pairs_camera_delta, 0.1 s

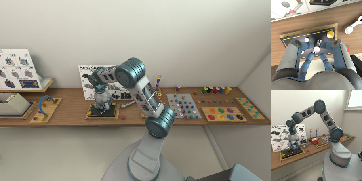R -229 115 821, 0 71 71, 57 58 -58, 37, tips 0 -28 157, 28 0 157, 0 28 157, -27 0 157. Base. Head -43 45. Camera 742, 0 -71 -71

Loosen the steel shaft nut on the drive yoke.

position x=+0 y=-2 z=-2 rotation rx=+0.0 ry=+14.4 rz=+14.4 thumb thumb_x=+0 thumb_y=+0 thumb_z=+0 index index_x=+0 index_y=+0 index_z=+0 middle middle_x=+0 middle_y=+0 middle_z=+0 ring ring_x=-1 ring_y=+0 ring_z=+0 | base forward=+0 left=+0 turn_left=+0.0
